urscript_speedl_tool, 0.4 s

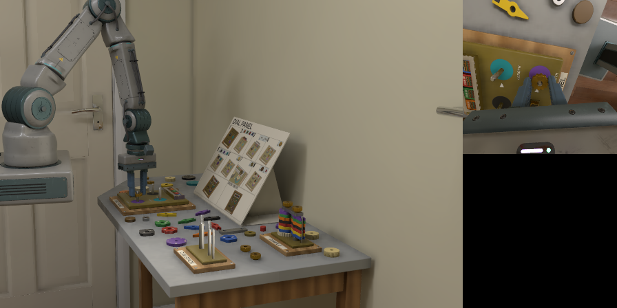R -286 455 1857, 0 100 0, -79 -1 -61, 28. Base. Camera 513, 0 18 98, 100 -1 0

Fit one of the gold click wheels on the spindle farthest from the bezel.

speedl(in_tool([0.000, 0.000, 0.036, 0.00, 0.00, 0.00]), a=5)
rq_move(254)
set_base([0.000, 0.000, 0.000])
